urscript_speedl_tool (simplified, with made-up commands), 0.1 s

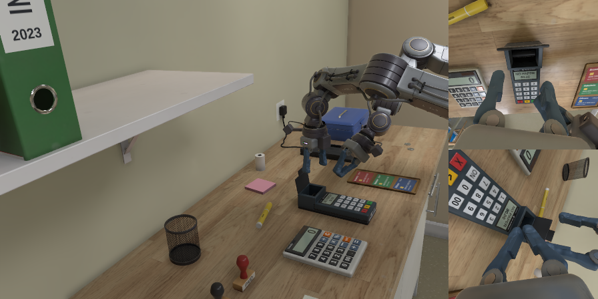R 293 492 1015, -69 67 -27, -62 -74 -25, 0. L 224 467 1022, 0 100 0, 81 0 59, 56. Base. Camera 603, -3 36 93, 100 8 0

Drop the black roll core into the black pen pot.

right: speedl(in_tool([0.000, -0.003, 0.002, -0.01, -0.02, 0.02]), a=5)
right: rq_move(252)
left: speedl(in_tool([0.004, -0.003, 0.001, -0.01, -0.03, -0.04]), a=5)
left: rq_move(57)
set_base([0.000, 0.000, 0.00])
